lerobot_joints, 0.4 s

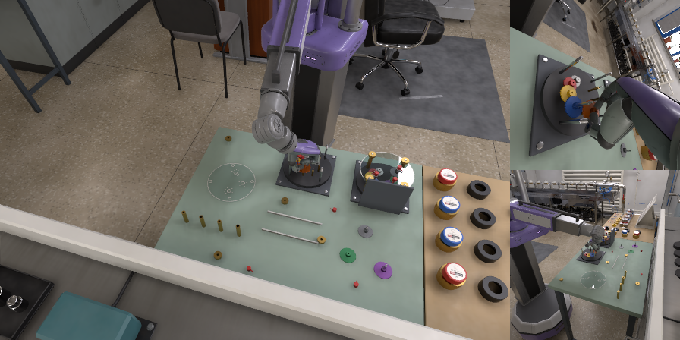R joints -20 80 126 36 -98 -141, 528 293 58, 12 25 -96, -91 42 0, 0, tips 18 36 104, 19 59 104, 7 34 78, -9 30 70, -17 31 62. Torso joints 706. Base. Camera 1145 536 852, -52 -37 -77, -54 84 -4
{"j1.pos": -20.3, "j2.pos": 80.4, "j3.pos": 126.5, "j4.pos": 36.0, "j5.pos": -97.8, "j6.pos": -141.0, "grip.pos": 0, "thumb_x.pos": 18.2, "thumb_y.pos": 36.0, "thumb_z.pos": 104.3, "index_x.pos": 18.8, "index_y.pos": 58.6, "index_z.pos": 104.1, "middle_x.pos": 6.7, "middle_y.pos": 33.7, "middle_z.pos": 77.5, "ring_x.pos": -8.5, "ring_y.pos": 29.8, "ring_z.pos": 69.6, "little_x.pos": -17.4, "little_y.pos": 31.1, "little_z.pos": 61.9, "t1.pos": 706.1, "forward.pos": 0.0, "left.pos": 0.0, "turn_left.pos": 0.0}

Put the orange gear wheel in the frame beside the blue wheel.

{"j1.pos": -20.3, "j2.pos": 79.5, "j3.pos": 128.5, "j4.pos": 35.9, "j5.pos": -97.1, "j6.pos": -141.6, "grip.pos": 0, "thumb_x.pos": 18.4, "thumb_y.pos": 38.2, "thumb_z.pos": 103.2, "index_x.pos": 19.2, "index_y.pos": 55.7, "index_z.pos": 102.8, "middle_x.pos": 6.7, "middle_y.pos": 33.5, "middle_z.pos": 77.4, "ring_x.pos": -8.9, "ring_y.pos": 29.8, "ring_z.pos": 68.5, "little_x.pos": -16.9, "little_y.pos": 31.5, "little_z.pos": 62.1, "t1.pos": 706.2, "forward.pos": 0.0, "left.pos": 0.0, "turn_left.pos": 0.0}
